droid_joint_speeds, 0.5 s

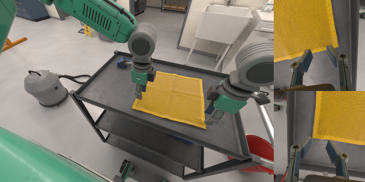R joints 102 32 80 120 -82 -82 -4, 395 -125 896, -1 0 -100, 100 0 -1, 34. L joints 123 26 56 119 -70 -62 -11, 406 134 894, 0 0 -100, -100 0 0, 34. Torso joints 241. Base. Head 23 47. Camera 116 31 1243, 62 26 -74, 39 -92 0

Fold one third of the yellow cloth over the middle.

[-0.02, -0.01, -0.02, 0.00, -0.03, 0.02, 0.01, 0.71, 0.00, -0.01, -0.02, 0.04, -0.03, 0.03, 0.05, 0.71, 0.000, 0.000, 0.000, 0.000, 0.00, 0.00]
